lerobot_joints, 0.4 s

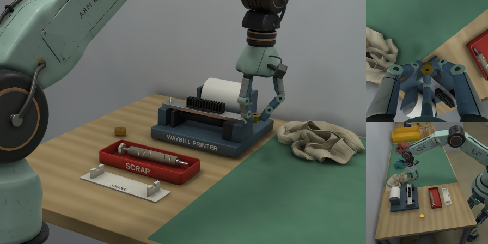R joints 33 39 70 6 64 -125, 493 -326 105, -2 0 -100, 0 100 0, 21, tips 0 -18 147, 17 10 146, -17 10 147. Torso joints 209. Base. Camera -737 -372 519, 93 15 -34, 17 -98 4
{"j1.pos": 32.8, "j2.pos": 38.6, "j3.pos": 69.8, "j4.pos": 5.5, "j5.pos": 64.0, "j6.pos": -125.1, "grip.pos": 15, "thumb_x.pos": 0.0, "thumb_y.pos": -17.8, "thumb_z.pos": 146.6, "index_x.pos": 16.6, "index_y.pos": 9.6, "index_z.pos": 146.1, "middle_x.pos": -16.6, "middle_y.pos": 9.7, "middle_z.pos": 146.6, "t1.pos": 209.5, "forward.pos": 0.0, "left.pos": 0.0, "turn_left.pos": 0.0}

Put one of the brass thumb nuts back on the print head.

{"j1.pos": 28.7, "j2.pos": 42.1, "j3.pos": 59.1, "j4.pos": 4.7, "j5.pos": 70.9, "j6.pos": -162.8, "grip.pos": 5, "thumb_x.pos": 0.0, "thumb_y.pos": -7.6, "thumb_z.pos": 142.3, "index_x.pos": 4.3, "index_y.pos": 2.7, "index_z.pos": 139.8, "middle_x.pos": -2.2, "middle_y.pos": 1.1, "middle_z.pos": 139.1, "t1.pos": 209.5, "forward.pos": -0.2, "left.pos": 0.0, "turn_left.pos": 0.0}
